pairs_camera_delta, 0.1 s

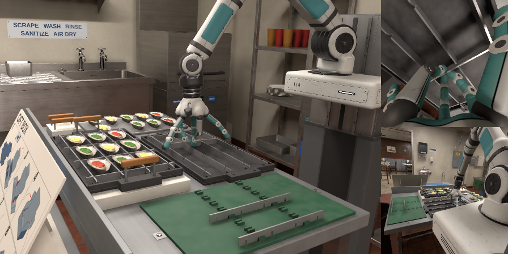R 8 50 1185, 3 98 20, -49 -17 86, 1, tips 0 -5 145, 111 -36 129, 6 8 144, -6 8 144, -111 -36 130. Base. Camera 377, 3 -96 -26

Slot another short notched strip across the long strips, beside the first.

position x=+0 y=+5 z=+1 grip=-1 thumb thumb_x=+0 thumb_y=+16 thumb_z=-11 index index_x=+0 index_y=+0 index_z=+0 middle middle_x=-7 middle_y=-9 middle_z=-7 ring ring_x=+6 ring_y=-9 ring_z=-7 little little_x=-1 little_y=+0 little_z=-1
